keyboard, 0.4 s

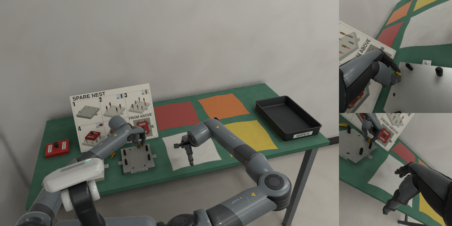R 38 858 888, 0 100 0, -19 0 98, 96, tips 17 -13 122, 29 106 123, 6 107 125, -18 107 121. L -205 918 1034, 0 100 0, -52 0 -86, 0, tips 16 -34 123, 24 -56 125, 6 -45 63, -14 -43 57. Base. Camera 1778, -3 58 82, 100 6 0

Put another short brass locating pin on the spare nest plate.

L> f4 thumb -3 10 3 index 1 -10 4
